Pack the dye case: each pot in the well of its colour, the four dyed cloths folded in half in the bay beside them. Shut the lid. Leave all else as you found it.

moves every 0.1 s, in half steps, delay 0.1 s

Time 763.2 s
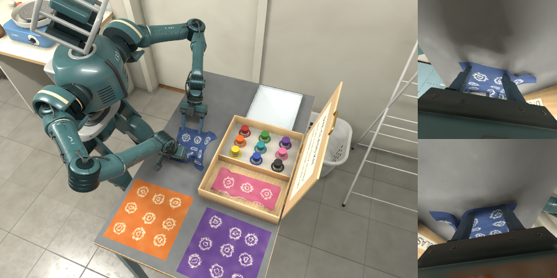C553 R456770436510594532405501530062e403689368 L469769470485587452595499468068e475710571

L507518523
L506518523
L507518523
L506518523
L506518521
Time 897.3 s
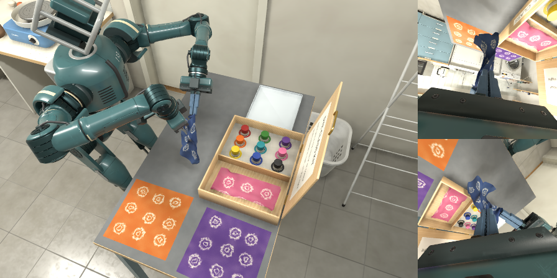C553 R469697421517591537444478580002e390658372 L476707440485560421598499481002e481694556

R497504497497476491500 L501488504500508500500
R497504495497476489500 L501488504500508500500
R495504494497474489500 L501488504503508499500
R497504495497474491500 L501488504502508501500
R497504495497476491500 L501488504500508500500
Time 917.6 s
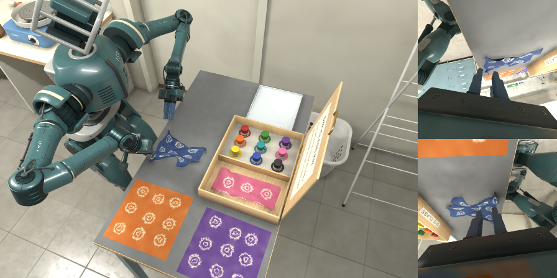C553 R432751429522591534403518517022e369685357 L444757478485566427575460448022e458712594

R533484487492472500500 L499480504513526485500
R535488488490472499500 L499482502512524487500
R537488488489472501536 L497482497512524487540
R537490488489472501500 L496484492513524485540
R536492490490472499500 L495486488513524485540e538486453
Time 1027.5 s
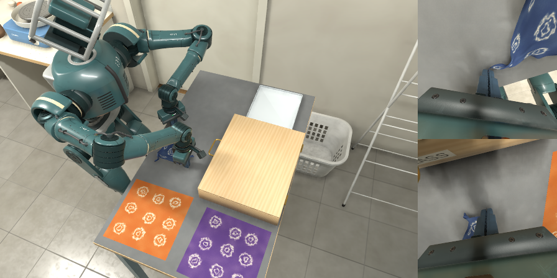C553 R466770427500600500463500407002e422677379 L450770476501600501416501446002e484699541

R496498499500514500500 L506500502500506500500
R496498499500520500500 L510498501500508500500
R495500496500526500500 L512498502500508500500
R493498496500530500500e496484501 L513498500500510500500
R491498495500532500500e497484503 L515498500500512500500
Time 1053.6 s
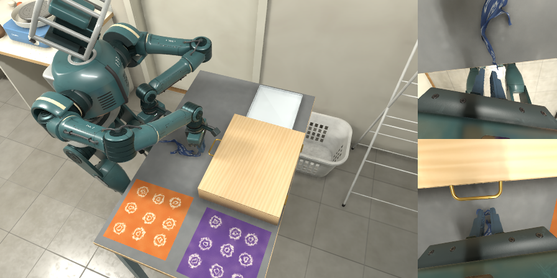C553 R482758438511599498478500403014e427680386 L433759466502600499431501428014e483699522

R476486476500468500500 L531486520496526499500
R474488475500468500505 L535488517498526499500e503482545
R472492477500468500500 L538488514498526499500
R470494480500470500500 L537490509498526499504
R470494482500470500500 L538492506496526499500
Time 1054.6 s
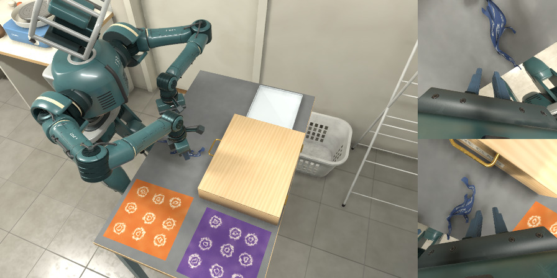C553 R466753427512599504537500407024e413678369 L453753470501600494405499470026e483694543

R462500494500470500500 L538500487499526497500
R463500497500470500500 L538500485499526497500
R465502498499470502500 L536502486496526499500
R469502499499472502500 L531500487496522499503
R471502499500476500500 L529500488498520499500
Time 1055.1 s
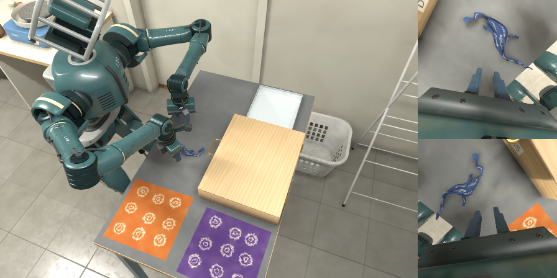C553 R456753425510599507562499421028e407677364 L463753467500600491400500494026e483695545

R476502497500480500500 L524500489498518499500
R480502498500482500500 L521500492498514499500
R484502499500486500500 L516500495499510497500
R486500498500488500500 L511500497499506497500e499492496
R490500499500492500500e494512494 L509500499500504500500e501484498
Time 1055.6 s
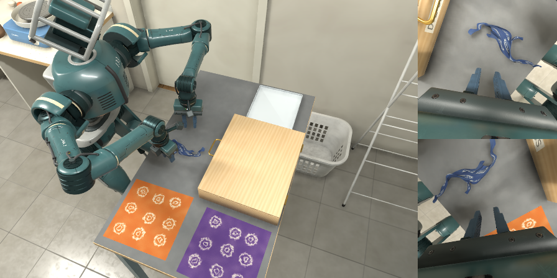C553 R450753425509599509575499434028e403678361 L469753464500599490400501509029e483695544

R494500500500496500500e493538487 L504500499500502500500e499476497
Re495546488 Le499478497
hold
hold
L502500501
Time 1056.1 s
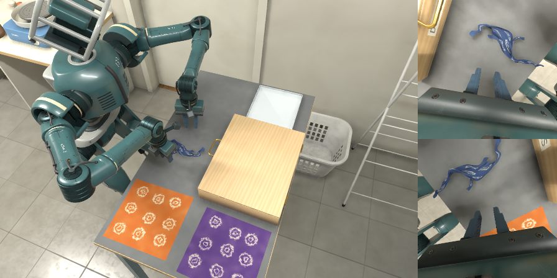C553 R448753425509599509578499437028e401685359 L470753464500599490401501511029e483691544

hold
hold
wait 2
R499502502500502500497 L500500500500498500497
R500504506499508502500 L501500503500496500500
R500506513499516502500 L505500504502492501500
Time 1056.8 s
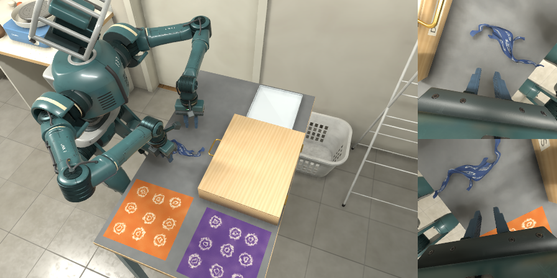C553 R448753425509599509578499437028e401685359 L471753464500599490401501511026e483691544

R501508517499522504500 L507500504502488501500
R502512521499528504500 L509500505502486501500
R503514524499532504500 L510500507503484499500
R502514526499534504500 L510500507503482499500
R501512525497536503500 L510500507502482501500
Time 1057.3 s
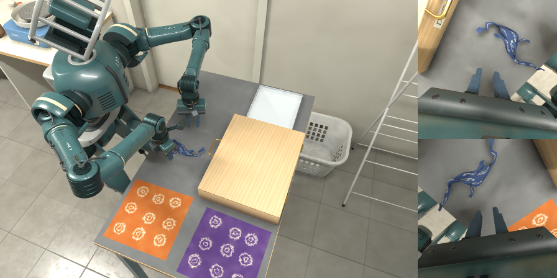C553 R449756430507600507562501421025e407686363 L473753466501600491400501499026e483690545

R501512525497534503500 L510500507502484501500
R502514526499534504500 L510500507502484501500
R503516524498534506500 L510500507503484499500
R502518521498534506500 L510500507503484499500
R502520521499534504500e525506522 L510500507502482501500
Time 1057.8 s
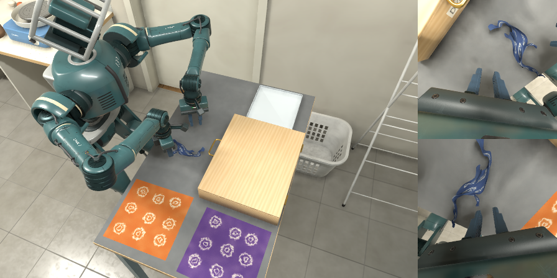C553 R449760437504600502533501406025e415687369 L475753468502600493401501484026e483690546

R502520520499534504500e523504522 L510500507502482501500
R501520517499530504500 L508500507504484501500
R502520515499526504500 L509500505502486501500
R501516511 L507500504502488501500
R502512507500504500500 L505500504502492501500
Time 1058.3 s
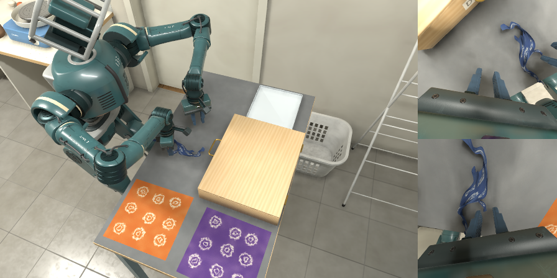C553 R450765442501600500504500400025e421689375 L478753469503600496405501468026e483690547

R501510504 L504500501500494500500
R501506503
hold
L500500500
hold
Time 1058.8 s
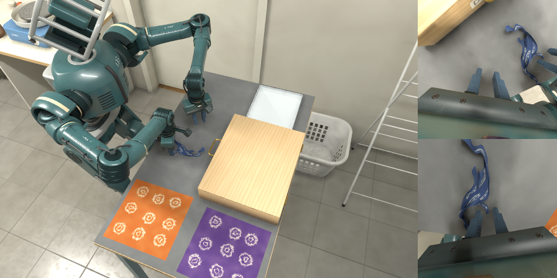C553 R450767443501600500502500400025e422691376 L479753470503600496407501464026e482690547

hold
R500504500
R500510500
R500514500
R500514500
R500512500
R500508500
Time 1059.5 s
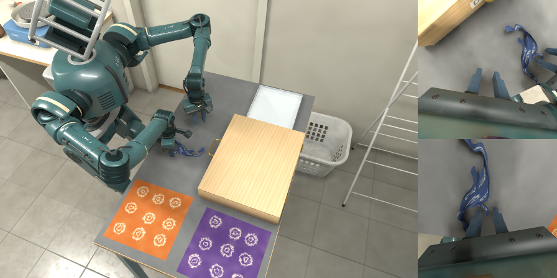C553 R450770443501600500502500400025e423692376 L479753470503600496407501464026e482690547

R500504500
hold
R500500500500500500493
hold
hold
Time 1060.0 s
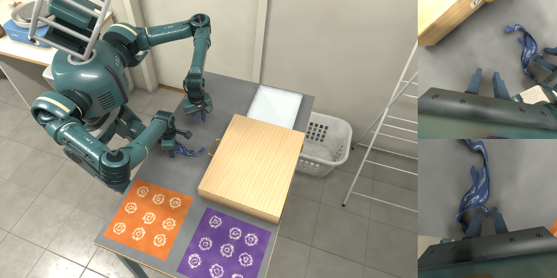C553 R450771443501600500502500400021e423693376 L479753470503600496407501464026e482690547

hold
R500500500500500500492
hold
R500500500500500500490
hold
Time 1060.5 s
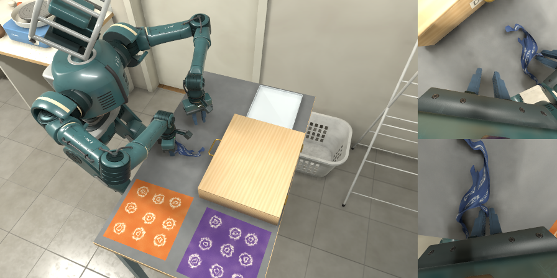C553 R450771443501600500502500400010e423693376 L479753470503600496407501464026e482690547

hold
hold
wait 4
R499498497501498498500
R497498497501496496500
R496496492502492494500
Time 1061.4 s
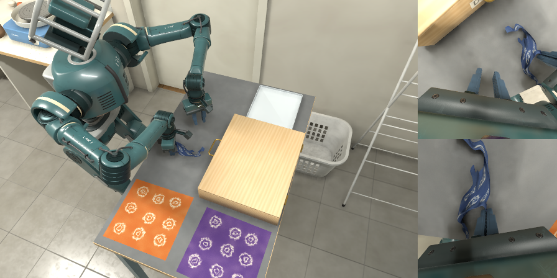C553 R450771443501600501503500400002e422693376 L479753470503600496407501464026e482690547

R495494488503486490500
R493490483504482487500
R491490481505480485500
R492492479505480485500
R494494479505480485500
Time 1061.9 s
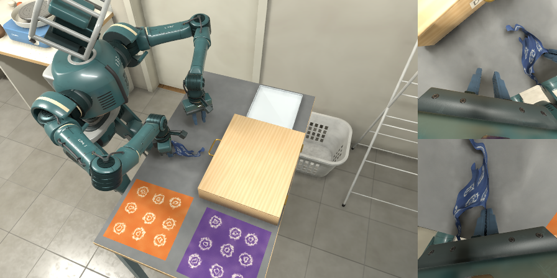C553 R448769439511599504516503401002e417691370 L479753470503600496407501464026e482690547

R496494480507478485500
R496496478507478485500
R495498475505478485500
R495500475505480485500
R497500476505480485500
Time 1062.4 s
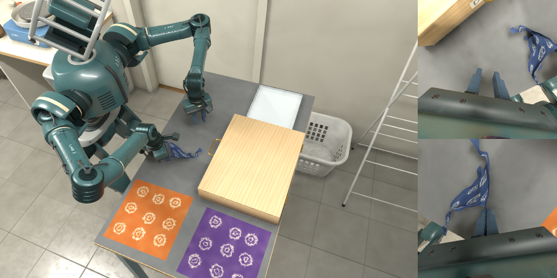C553 R447768433523596513536504407002e405692361 L479753470503600496407501464026e482690547

R499500477505478485500
R499500477507478485500
R497502476507480485500
R498502479504482487500
R500500481504484489500
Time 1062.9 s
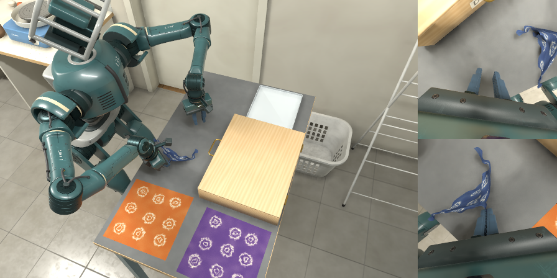C553 R446768426533591524554502416002e390693353 L479753470503600496407501464026e482690547

R498500485503486490500
R499500489502490492500
R500500494502492494500
R500500494
hold
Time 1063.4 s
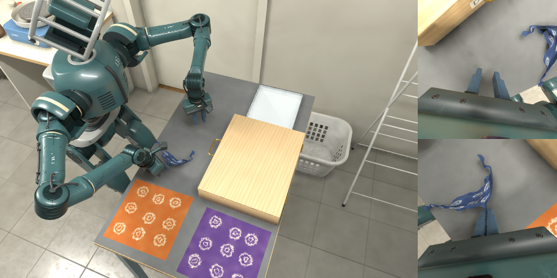C553 R446768423537588530564499423002e382694351 L479753470503600496407501464026e482690547

hold
R500502500
hold
hold
R500500500503500499500 L497500495502498501494
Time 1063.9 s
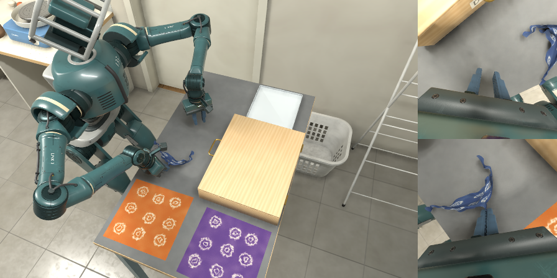C553 R446768422538588530564499423002e382694350 L479753470503600496407501464026e482690547

R500498500503500497500 L495502490
R500498500504502495500 L489504480
R499498502506504494500 L482506469500498500500
R500500500509506492500 L479508460502496501500
R498500499509506492500 L476508455502496501500
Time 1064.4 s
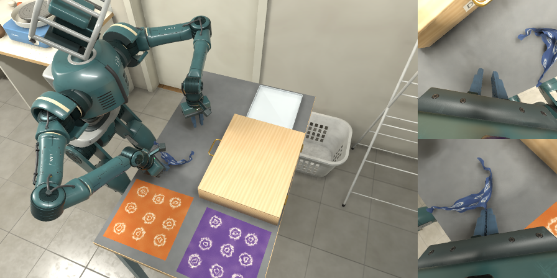C553 R446768423541585533563500422002e379695350 L477754466502600497407501463020e483690542

R500498500511506491500 L475510452502496501500
R500498500511508491500 L477510453500496500500e500500446
R500498500509508490500 L477510453500496500500e498496447
R500498500509508490500e478510497 L476508455502496501500e497502449
R500498500509506490500 L474510454502496501500
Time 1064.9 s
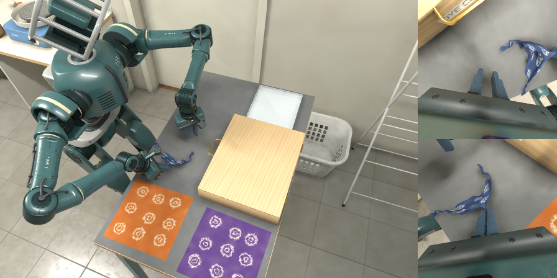C553 R446767422550578537558502418002e372699349 L470757453502600498409501459020e484691527

R500498500509506490500 L477512453500496500500
R500500500506504494500 L478518456500496500500
R500498500503502497500 L482522457502496501500
L485526460502496501500
L487526467502496501500
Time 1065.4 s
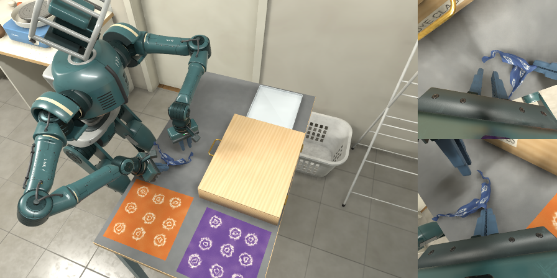C553 R446767422557572540554504416002e368701348 L464761441502600500410502455020e482694513

L491522474500496500500
L494520479
L496514486
L498506493500500500500
L501502498
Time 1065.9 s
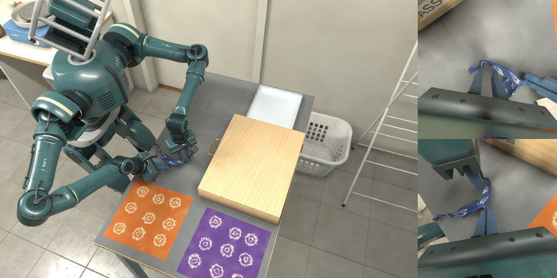C553 R446767422557572540554504416002e368701348 L462766434501600501412502453020e480698505

hold
hold
hold
L497498501496502499490
L495496503494504498490
L491492508489506496491
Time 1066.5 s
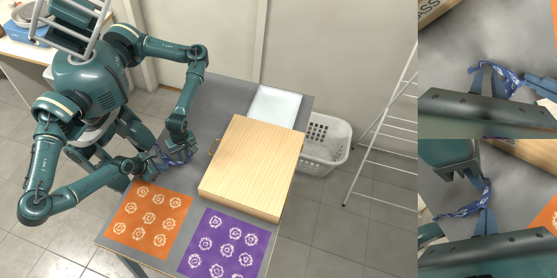C553 R446767422557572540554504416002e368701348 L462766434502600500411501454014e480698506

L488488511483510495490
L486486512477512493500
L482488509477514493500
L477490507477514493500
L474492502477514493500
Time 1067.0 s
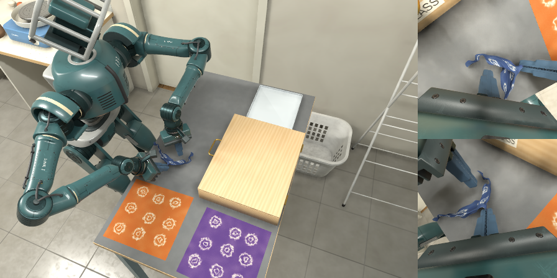C553 R446767422557572540554504416002e368701348 L458764437507598481407500464000e482696514

L473494498475516492500
L475498494475516492500
L475502492475514492500
L477506493477514493500
L478508491481512494500
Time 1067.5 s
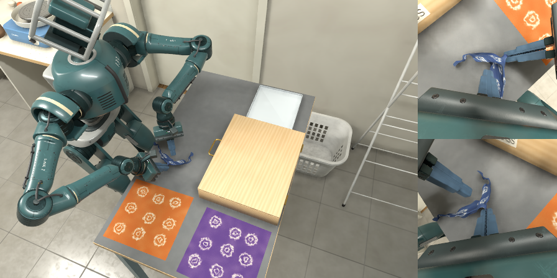C553 R446767422557572540554504416002e368701348 L451763435510590458403500477000e483698521

L482510490485510495500
L488514492490506497500
L494514494
L495510494
hold
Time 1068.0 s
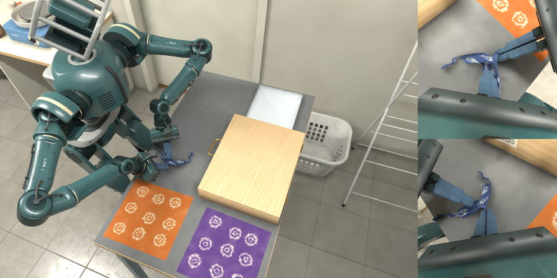C553 R446767422557572540554504416002e368701348 L448766433510586449401501483000e483703523

L500502500
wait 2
L500502500
L500506500
L500510500
L500512500
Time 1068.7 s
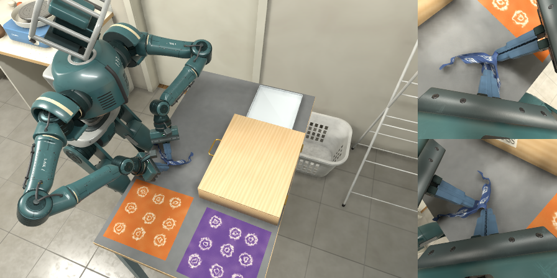C553 R446767422557572540554504416002e368701348 L447767433510586449401501483000e483704522

L500512500
L500512500
L500512500
R500500500 L499514502
L500500500
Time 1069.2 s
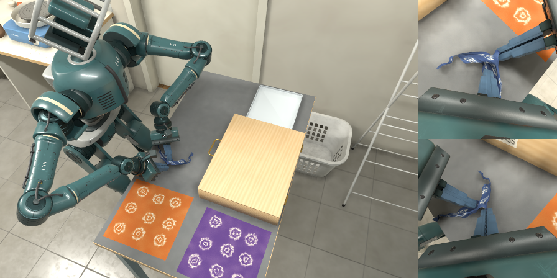C553 R446767422557572540554504416002e368701348 L448769433510585449401501483000e483706522

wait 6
L500502500
L500504500
L500508500
hold
hold
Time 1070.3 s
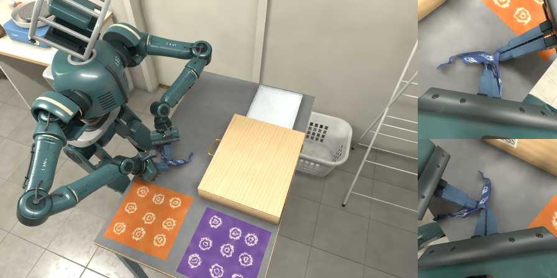C553 R446767422557572540554504416002e368701348 L448769433510585449401501483000e483706522

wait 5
R499500496
R498500493497498501500
R497500489496498505500
R497498482493498508500
R494498477491496508500
